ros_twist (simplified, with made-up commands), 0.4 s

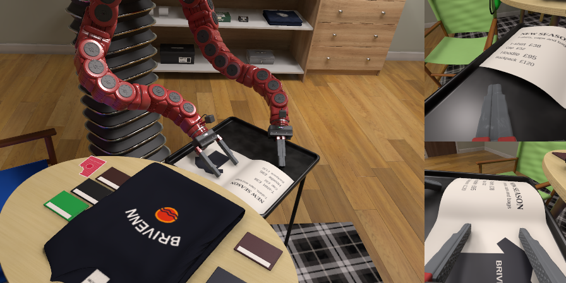R 563 -103 753, 87 -4 -50, -4 -100 0, 80. L 689 43 753, 54 -65 -53, -77 -64 -1, 0. Camera 1097 -891 1535, -49 65 -58, 77 64 6

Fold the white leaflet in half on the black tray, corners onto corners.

right_twist: {linear: {x: 0.058, y: 0.002, z: 0.000}, angular: {x: 0.00, y: 0.00, z: 0.00}}
right_gripper: {position: 0.080}
left_twist: {linear: {x: 0.000, y: 0.000, z: 0.000}, angular: {x: 0.00, y: 0.00, z: 0.00}}
left_gripper: {position: 0.000}
